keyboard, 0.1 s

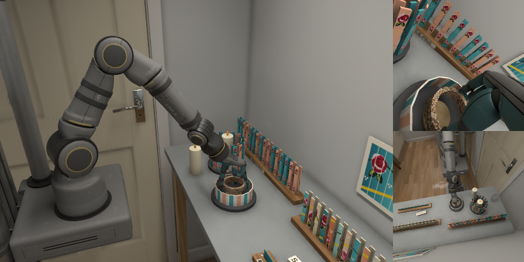R 108 570 825, 0 100 0, 99 0 14, 48, tips 13 -2 105, 13 79 107, 5 38 53. Base. Camera 634, -1 43 90, 100 2 0

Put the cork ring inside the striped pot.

> f6 s1 x15
